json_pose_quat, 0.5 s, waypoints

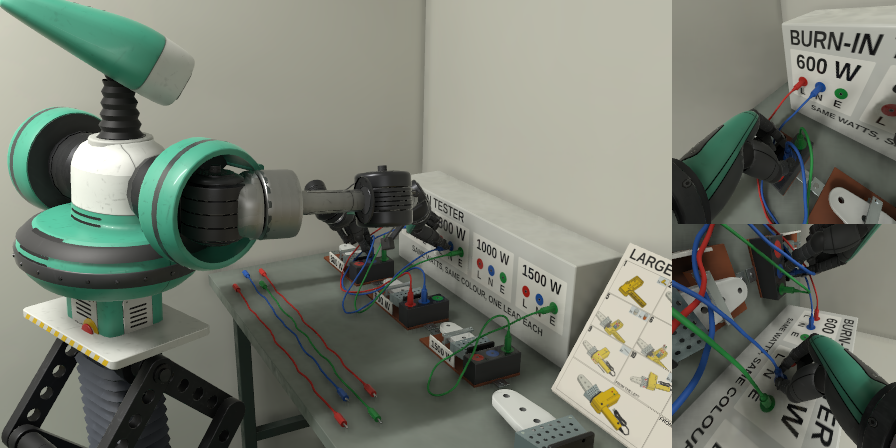R 735 -154 921, 63 -43 -64, 40 89 -20, 0, tips 14 38 123, 17 59 126, 7 45 62, -10 43 56, -22 42 51. L 686 24 882, 27 -39 -88, -83 -56 0, 8, tips 14 -30 124, 15 -63 125, 6 -43 74, -10 -40 66, -21 -39 59. Base. Camera -623 -1050 1559, 70 63 -34, 67 -75 -2
{"right": {"position": [0.735, -0.154, 0.921], "rotation": [0.384, 0.149, 0.894, -0.176], "gripper": 0.000, "thumb": [0.014, 0.038, 0.123], "index": [0.017, 0.059, 0.126], "middle": [0.007, 0.045, 0.062], "ring": [-0.010, 0.043, 0.056], "little": [-0.022, 0.042, 0.051]}, "left": {"position": [0.686, 0.024, 0.882], "rotation": [0.113, 0.855, -0.457, 0.216], "gripper": 0.008, "thumb": [0.014, -0.030, 0.124], "index": [0.015, -0.063, 0.125], "middle": [0.006, -0.043, 0.074], "ring": [-0.010, -0.040, 0.066], "little": [-0.021, -0.039, 0.059]}, "base": [0.000, 0.000, 0.000]}

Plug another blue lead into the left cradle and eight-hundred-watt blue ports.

{"right": {"position": [0.734, -0.155, 0.921], "rotation": [0.389, 0.178, 0.889, -0.165], "thumb": [0.014, 0.039, 0.123], "index": [0.017, 0.058, 0.126], "middle": [0.006, 0.045, 0.063], "ring": [-0.010, 0.042, 0.057]}, "left": {"position": [0.689, 0.023, 0.882], "rotation": [0.113, 0.856, -0.457, 0.215], "gripper": 0.002, "thumb": [0.015, -0.034, 0.124], "index": [0.016, -0.059, 0.125], "middle": [0.006, -0.044, 0.074], "ring": [-0.010, -0.041, 0.066]}}
